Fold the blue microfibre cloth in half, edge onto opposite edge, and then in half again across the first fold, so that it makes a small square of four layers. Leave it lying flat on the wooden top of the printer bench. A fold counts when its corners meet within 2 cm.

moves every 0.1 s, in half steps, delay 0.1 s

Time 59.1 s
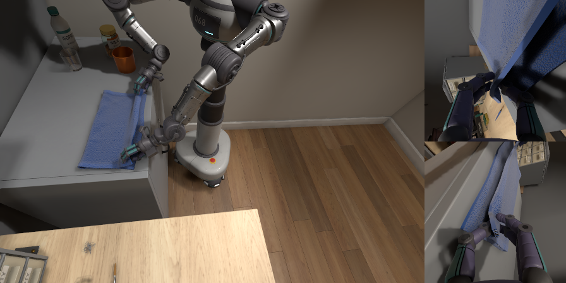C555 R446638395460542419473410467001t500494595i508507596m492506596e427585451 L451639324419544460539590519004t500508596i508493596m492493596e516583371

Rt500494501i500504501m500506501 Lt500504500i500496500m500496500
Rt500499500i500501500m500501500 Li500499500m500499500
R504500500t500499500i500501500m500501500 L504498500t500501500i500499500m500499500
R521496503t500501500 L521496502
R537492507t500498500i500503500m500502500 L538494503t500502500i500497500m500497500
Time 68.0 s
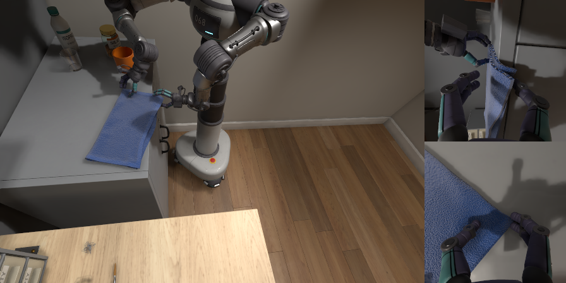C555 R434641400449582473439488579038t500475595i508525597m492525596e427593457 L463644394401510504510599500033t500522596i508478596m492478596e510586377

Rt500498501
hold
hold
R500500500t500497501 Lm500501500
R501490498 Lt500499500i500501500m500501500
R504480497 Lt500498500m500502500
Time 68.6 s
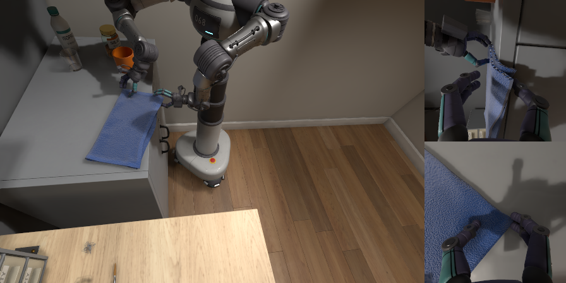C555 R434641400449582473439488579038t500475596i508525597m492525596e427593457 L463644394401510504510599499039t500525596i508476596m492476597e510586377

R509484491 Lt500497500i500502500m500502500
R513492486t500500499 Lt500490498i500508499m500508499
R510506489t500501499 Lt500498500i500503500m500503500
R504514495 Lt500496500i500503500m500503500
R500516500 L500498500t500490497i500508498m500508498
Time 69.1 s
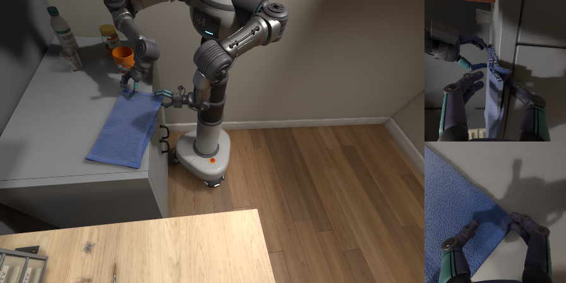C555 R436639397449582473439488579040t500473596i508525597m492525596e428592454 L463644394401510504510599500027t500519595i508480596m492481596e510586377

R500512500 Lt500499500i500501500m500501500
R500506500 Lt500503501i500499501
hold
Rt500501500i500499500m500499500 Lt500501501i500500501m500500501
R499504502t500506500i500495500m500496500 Lt500496500i500503500m500503500
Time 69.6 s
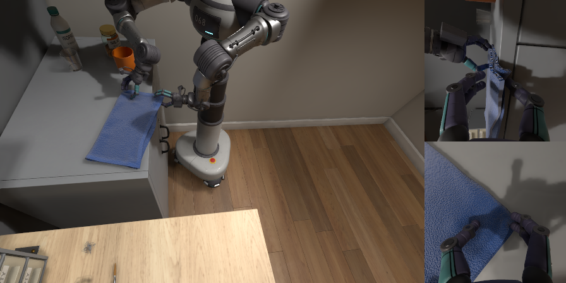C555 R436641397449582473439488579039t500474595i508525597m492525596e428593454 L463644394401510504510599499026t500519596i508482597m492482596e510586377

Rt500512498i500491499m500491499 Lt500499500i500501500m500501500
Rt500516497i500488498m500488498 Li500501500
Rt500513497i500490498m500489498 Lt500499500i500502500m500501500
Rt500506499m500493499 Lt500495499i500503499m500503499
Ri500497500 Lt500499500i500501500m500501500
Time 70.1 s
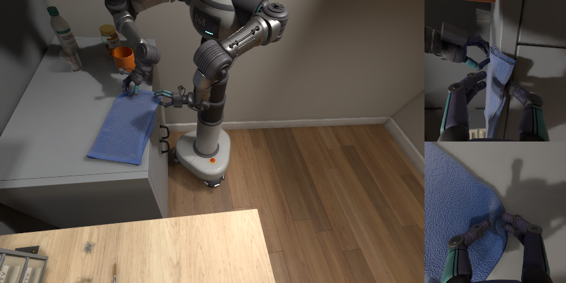C555 R436641397449582473439488579014t500489593i508513595m492515595e428593454 L463644394401510504510599500021t500517596i508484597m492484597e510586377

Rt500498502i500501501m500498501 L502498501t500499500i500501500m500501500
Rt500494502i500505501m500502501 Lt500492497i500507498m500506498
Rt500492502i500507501m500504501 Lt500499500i500501500m500501500
Rt500492502i500506501m500505501 Lt500497500i500502500m500502500
Rt500492502m500505502 Lt500503501i500498501m500499501
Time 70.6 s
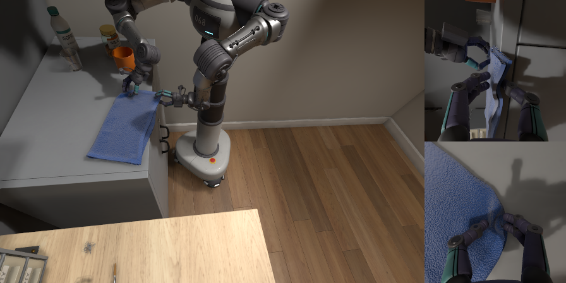C555 R436641397449582473439488579020t500485595i508517596m492516596e428593454 L463643394401510504510599499012t500511595i508488596m492488596e510586377

Rt500497501i500499500m500501501 Lt500501501i500500501
Rt500503500i500497500m500497500 Lt500499500i500501500
Rt500509497i500492498m500493498 Lt500493498i500505498m500505499
Rt500513495i500490497m500489497 Lt500499500i500501500m500501500
Rt500513495i500490497m500488497 Lt500494497i500506498m500506498
Rt500512495i500491497m500489496 Lt500487493i500512495m500511495
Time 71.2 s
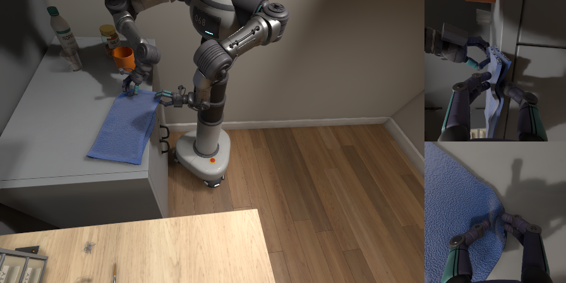C555 R436641397449582473439488579008t500492593i508510594m492513595e428593454 L463643394401510504510599500009t500509595i508490596m492489596e510586377

Rt500511496i500492498m500488497 Lt500481488i500517492m500516492
Ri500492498m500489497
Rt500512494i500491497m500487496 Lt500483490
Rt500514492i500489495m500485494
Rt500515491i500489495m500485493 Li500515493
Rt500516490i500488494m500484492 Lt500483489m500514493
Rm500484493 Li500516492
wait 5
R489490486504494502500 L491484496511496501500
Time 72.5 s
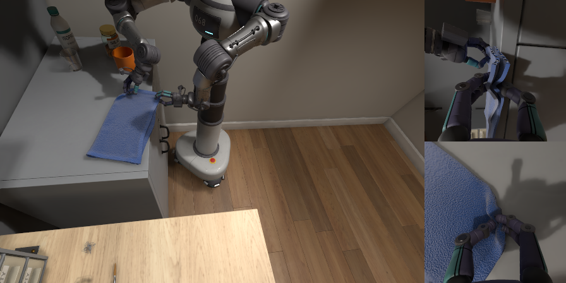C555 R436641397449582473439487578001t500496593i508506594m492509595e428593454 L463643394401510504510599499001t500505594i508493595m492493595e510586377

R479480474507490504500 L479470492521490502500
R477476475507488504500i500487494 L475466497528486502500
R477476484507486504500m500484492 L475470506530486502500
R474476494507486504500 L476474513530488502500
R475478501509486504500t500516490 L473476518530488502500
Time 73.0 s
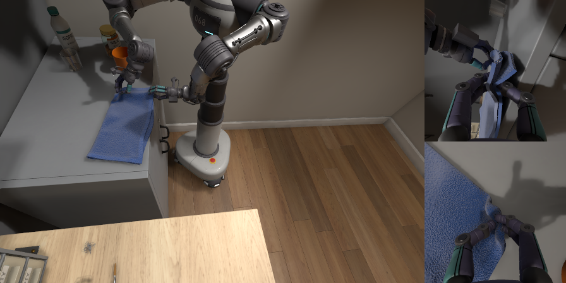C555 R431636392449582473432481571000t500496593i508506595m492508595e427589452 L458636394400509496508597522001t500505594i508493595m492493595e511582376

R475478506509484504500 L472476520530486502500
R474478507509484504500e492488516 L473478523530486502500
R475476506508486506500e493492519 L475476523530486503500
R478476505508486506500i500487493e494484513 L476474522530486503500
R479472506507486504500e494480513 L475472519530486502500
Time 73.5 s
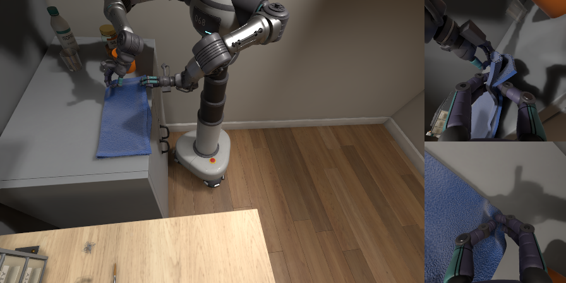C555 R424630394449582473424472559000t500496593i508506595m492508595e425585456 L450630400401509486501587549001t500505594i508493595m492493595e509581377

R480470504507486504500 L478472518530486502500
R481468502509484504500 L478468518530486502500
R483466503509484504500 L480466517530486502500
R488464503509486504500 L483464516530486502500
R489462504508486506500 L487462514531486504500
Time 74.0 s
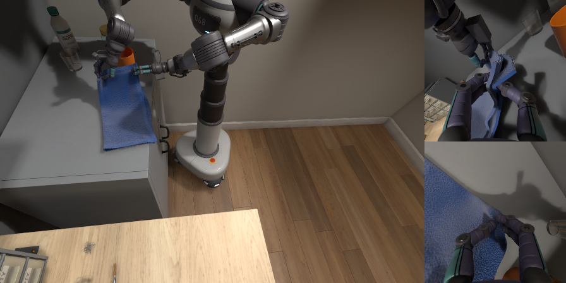C555 R419622395450582472418465545000t500496593i508506595m492508595e424580459 L444622404404514476492569572001t500505594i508493595m492493595e508580379

R494456504508486506500 L493456510531486504500
R500452504509486504500 L498452508530486502500
R503450504509486504500 L503448508530486502500
R503454504507486504500 L503452508528488502500
R503470504505490503500 L502470505517492502500
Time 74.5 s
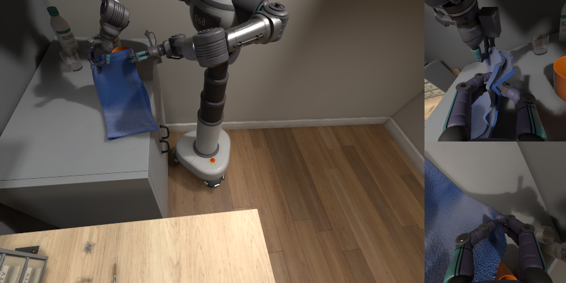C555 R418609395450582472415458531000t500496593i508506595m492507595e423573460 L443609407407519468480546587001t500505593i508494595m492493595e508577378

hold
hold
hold
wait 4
R505506494503496504500 L507506490513496504500
R511514487506492505500 L513514482527492509500
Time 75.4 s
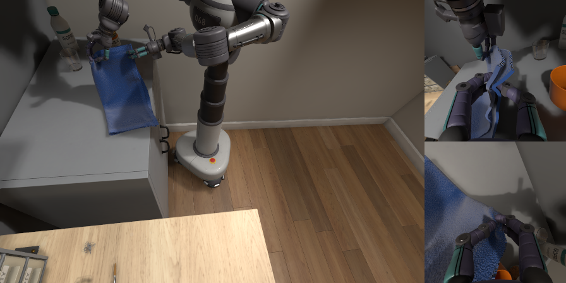C555 R418607396450582472414457528000t500496593i508506595m492507595e423571461 L443607407408521467478542588001t500505593i508494595m492493595e508576378

R514516485508490506500 L516516481533490510500
R513516486510488507500 L516516481533490510500
R511516487510488507500t500516490 L516516481531490510500
R513518486508488506500e504510482 L516516481531488510500
R513516486508490506500e505512480 L515516478531488509500
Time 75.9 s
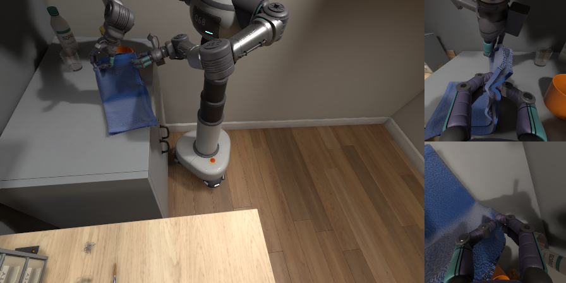C555 R421611392448581474415450516000t500496593i508506595m492507595e424572455 L447611402409522465468514594000t500505593i508494595m492493595e514583373

R512516486510490507500m500484492 L515516478531490509500
R512518484510488507500i500486493 L517518479532490511500
R515518483508488506500 L517520479532490511500m500515493
R514520480508490506500 L516522477531490510500
R514524476508490506500 L517524475531490509500
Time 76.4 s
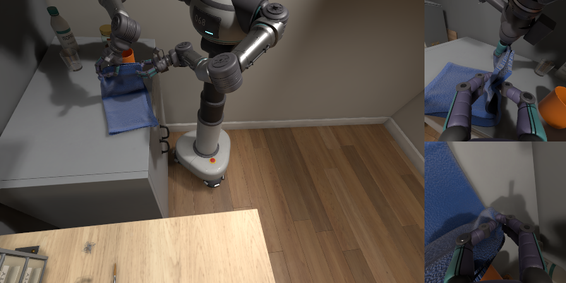C555 R425616388446580475417445503000t500496593i508506595m492507596e426574449 L451616396410524463458482589000t500505593i508494595m492493595e520590369

R516526472508488506500 L517526470531490509500
R517528470510488507500 L518526469531490510500t500483489
R516528468509488509500 L518526469531490510500i500515492
R516528468507490508500 L518528469531490509500
R516528468508490506500 L518528469531490509500
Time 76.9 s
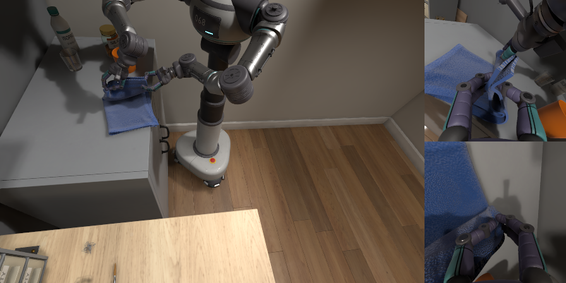C555 R429623380443578476421439490000t500496593i508506595m492507596e431577440 L455624388411527462454454576000t500505593i508494595m492493595e530597366

R517528466508490506500 L518528467529490510500
R517528461506492505500 L518528462523492507500e541520493
R518530460505492503500 L518530458522492506500
R516530459505492503500 L518530458520492505500
R515528461505492504500 L518528460517494506500
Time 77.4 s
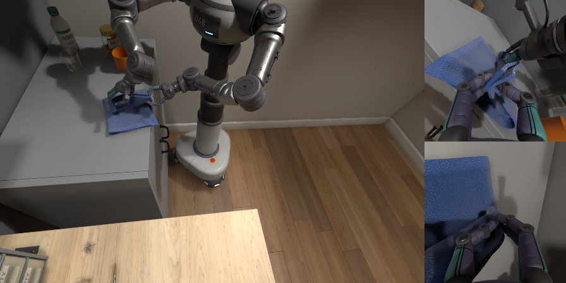C555 R434631370441577476425437480000t500496593i508506595m492507596e439582430 L460632378413530462452433557000t500505593i508494595m492493595e540602364

R510518476503496504500 L512516475512496503500
L506506492
hold
hold
hold
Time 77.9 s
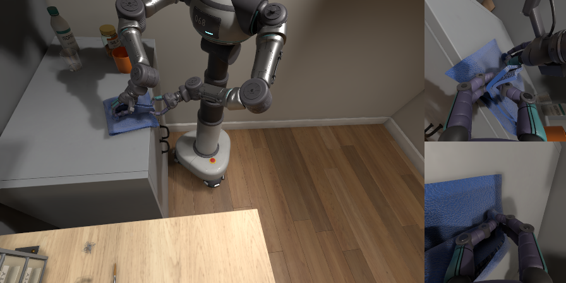C555 R436635365440577476427436476000t500496593i508506595m492507596e445584425 L462636372413531462452427549000t500505593i508494595m492493595e545603363

R496496494 L504498491506498505500
R496494489 L508498484511496510500
L508496488513496511500
L504496495513496511500
R495498502t500510494i500492496m500491495 L502496501508498506500t500489494i500508496m500509496
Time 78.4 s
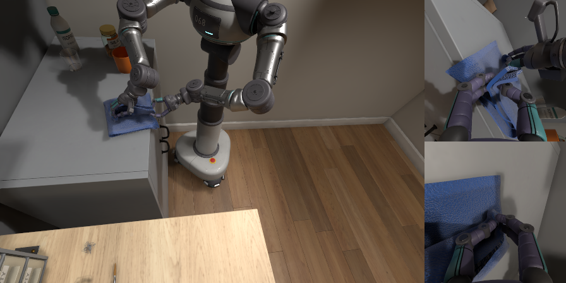C555 R436635363440577476427436476000t500496593i508506595m492507596e446584424 L463635370412528462456420542000t500505594i508495595m492493595e547604363

Rt500496501i500503500m500502500 Lt500503500i500496500m500497500
Rt500486503i500512502m500511501 Lt500513502i500488501m500489501
Rt500484503i500513502m500511501 Lt500514502i500487501m500488501
Rt500486502i500510501m500510500 Lt500512502
Rt500494500m500504500 Lt500505500i500495500
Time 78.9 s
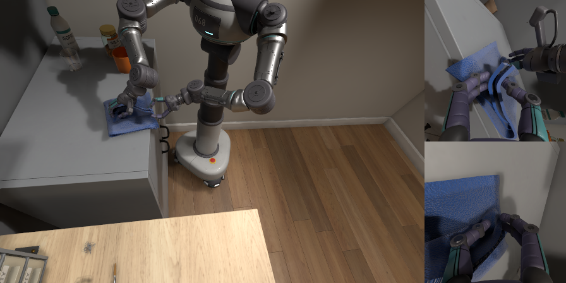C555 R436635363440577476427436476018t500485596i508514597m492515597e446584424 L463635370412528462458419540018t500515595i508486597m492486596e548604363

Rt500499500 Lt500501500m500499500
R501498498t500499500i500502500m500502500 L501500498
R505492489498502499500t500497500i500504500m500504500 L504500491
R512484479496504498500 L508498479
R518478473495508497500 L512500470i500501500
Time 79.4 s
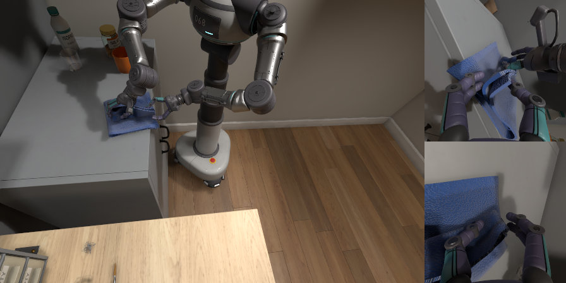C555 R436634362440577476427436477031t500478596i508521597m492521597e448584423 L464635369412528462457419540027t500519596i508481597m492482597e549603363

R519476471491512496500 L514500467
R519474469490512497500 L517500466
R521468470490512497500 L518498467
R521458479488514497500 L526492470
R519450489487518496500 L531486477
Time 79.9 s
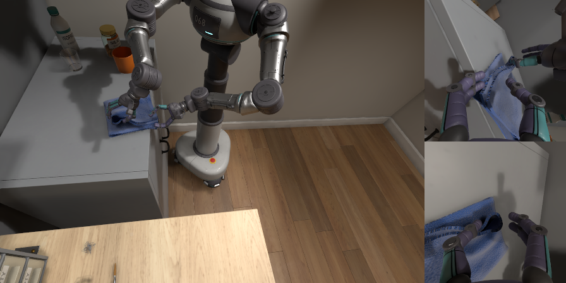C555 R441627355440577476423437489034t500477596i508522597m492523597e456582418 L467635360412528462458419540027t500519596i508482597m492482597e554601361

R514446503487516494500 L537484489
R508446511489512495500 L538484499
R504466511495508497500 L525488503
R502488505
L500500500
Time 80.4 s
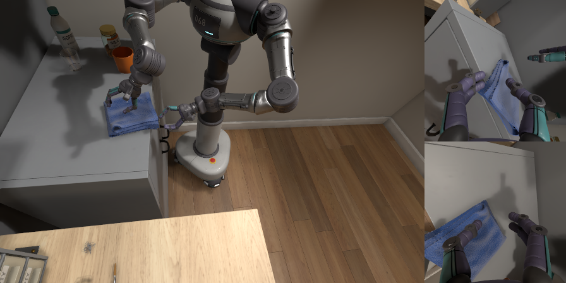C555 R444615355440577477420440505034t500477596i508522597m492523597e455575418 L476631358412528462458419540027t500519596i508482597m492482597e563597360

hold
R501502503498498499500t500498500i500502500m500502500 L502500501497500501500t500502500i500498500m500498500
R510514512495496488500e475514515 L507500504487504498500t500505500i500494500m500494500
R518526522492494476500m500501500 L513500506475510492500t500509500i500491500m500491500
R521530526488494470500 L515502505469512490500t500511500i500489500m500489500
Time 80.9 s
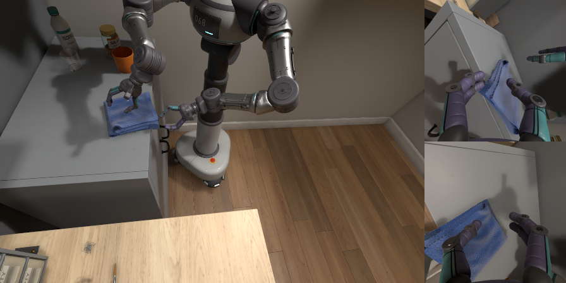C555 R445616356443578474418443505037t500476596i508523597m492524597e452577419 L477632358411526462458421544030t500521596i508480597m492480597e563597360

R523530527488492470500 L517502506469512491500i500491500
R522532528488492470500 L517502506469512491500
R522530528488494470500 L517502506469512491500
R522530528488494470500 L516502508469512491500
R523532527487492471500 L516502508469512491500m500499500
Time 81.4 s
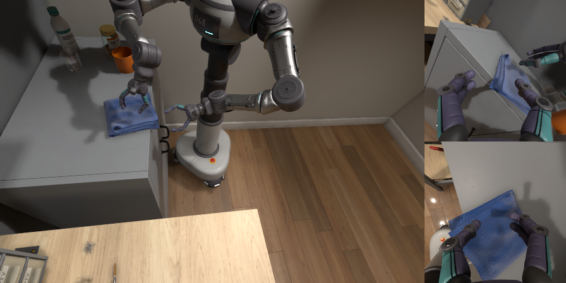C555 R452625364472588461404471503038t500475596i508524597m492524597e439584431 L481632360409523465458443571052t500532596i508469597m492469597e567595360

R518532522490494475500 L514502507469512491500
R514530518492496480500 L512502508469512491500
R508530511495496488500 L509504509470510492500
R503528504 L506506510470510492500
R502528501 L505506512470510492500
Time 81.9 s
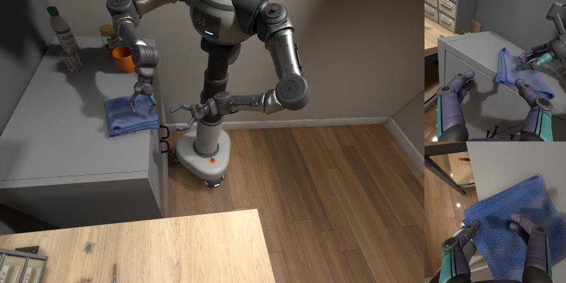C555 R456633368489588454401488501038t500475596i508524597m492524597e435589437 L485633361408521468463467587052t500532596i508468597m492469597e569594360

R500526500 L505504509472510493500
R500516500 L504502506485506495500
R500506500 L501500503495502497500
Re502508501
Rt500502500i500498500m500498500 L500500500
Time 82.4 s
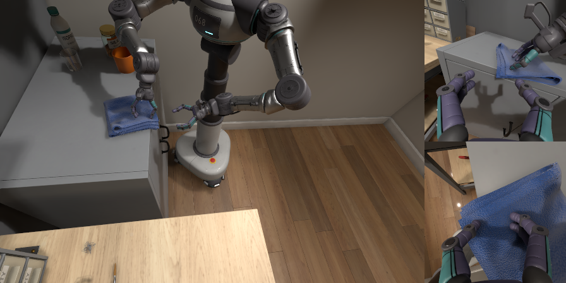C555 R456638368490588454401488500038t500475596i508524597m492524597e436592437 L485634363407521470467486594052t500532596i508468597m492469597e568594360

Rt500505500i500495500m500495500
hold
Rt500505500i500495500m500495500
Rt500505500i500495500m500495500
Rt500505500i500495500m500495500
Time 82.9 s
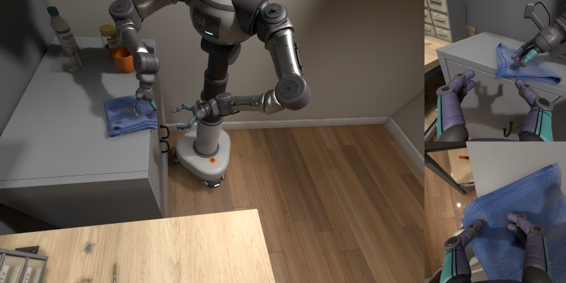C555 R456638368490588454401488500028t500480596i508519597m492520597e436592437 L485634363407521470467486594052t500532596i508468597m492469597e568594360

Rt500505500i500495500m500495500
Rt500505500i500495500m500495500
Rt500505500i500495500m500495500
Rt500505500i500495500m500494500
Rt500506500i500495500m500494500
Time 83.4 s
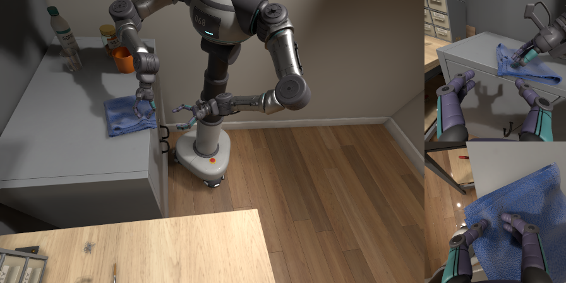C555 R456638368490588454401488500017t500485596i508512597m492515597e436592437 L485634363407521470467486593052t500532596i508468597m492469597e568594360

Rt500506500i500495500m500494500
Rt500506500i500494500m500493500
Rt500507499i500494499m500492499
Rt500507499i500493499m500491498
Rt500508499i500493499m500491498
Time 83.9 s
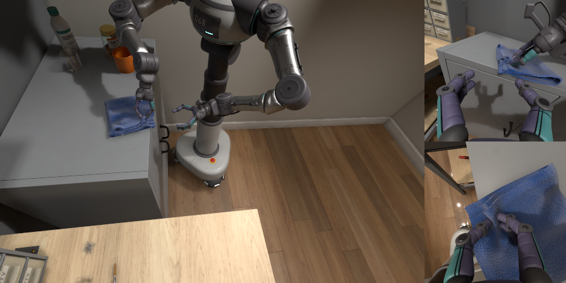C555 R456638368490588454401488500007t500491597i508507598m492510598e436592437 L485634363407521470467486593052t500532596i508468597m492469597e568594360

Rt500503498i500493499m500491498
Rt500503498i500491498m500491498
Rt500510496i500492497m500492497
Rt500520490i500487492m500486492
Rt500528483i500481488m500480488
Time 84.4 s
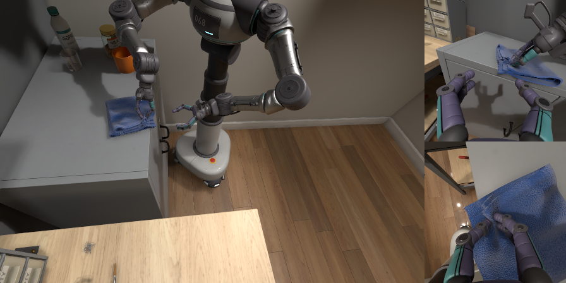C555 R456638368489588454401488500002t500491598i508504598m492506598e436592437 L485634363407521470467486593052t500532596i508468597m492469597e568594360

Rt500528481i500479486m500479487
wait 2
R501490498 L501502503489504499500t500504500i500497500m500497500
R502480496503500499500 L499502506478508496500t500505500i500495500m500495500
R504478493 L499504506472508493500i500496500m500496500e499506502
R503482488 L499504506472508493500
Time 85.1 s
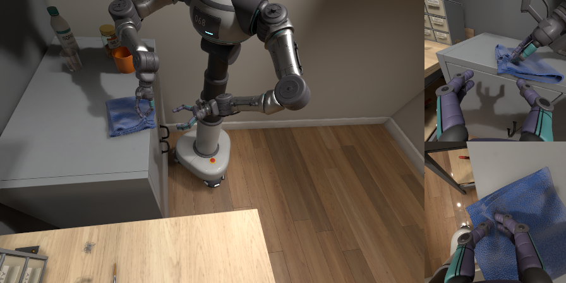C555 R456636368490588454401489500001t500493597i508504598m492505598e436591437 L485635364406520471470494595058t500535596i508466597m492466597e568594360

R503490488 L501506507472510493500
R502498487 L501506507472510493500
R501508489 L499506506471510495500
R501512494 L499506506473508496500
R501508498 L500504504483504498500
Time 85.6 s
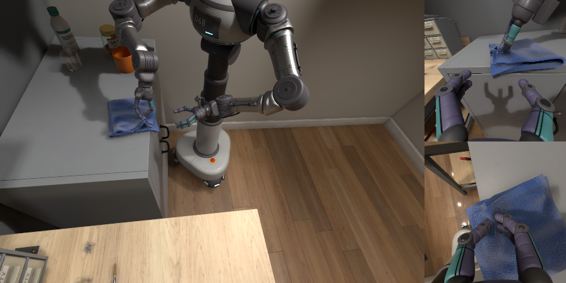C555 R457635364490589455401489500001t500493597i508504598m492505598e438591434 L485636366405518475480524595062t500537596i508464597m492464597e567595360

L499500502494502499500
hold
hold
Ri500480487m500480488 Lt500501500i500499500m500499500
Rt500518489i500488492m500488493 Lt500504500i500496500m500495500
R500500500t500500497i500504498m500504498 Lt500506500i500493500m500493500
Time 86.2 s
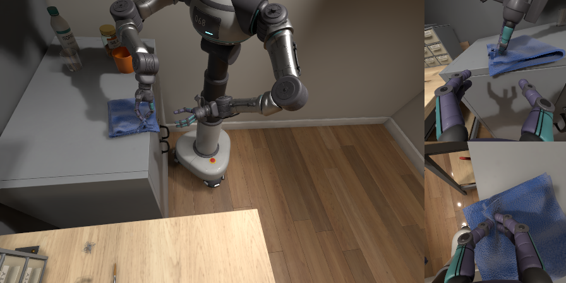C555 R457636364490589455401489500001t500493597i508504598m492505598e438591434 L485637366405517475481529594063t500537596i508464597m492464597e566595360

Rt500486499i500516499m500515499
Rt500483499i500517499m500516499 Lt500503500
Rt500485500i500514500m500514500
Rt500494500i500507500m500506500
Ri500502500
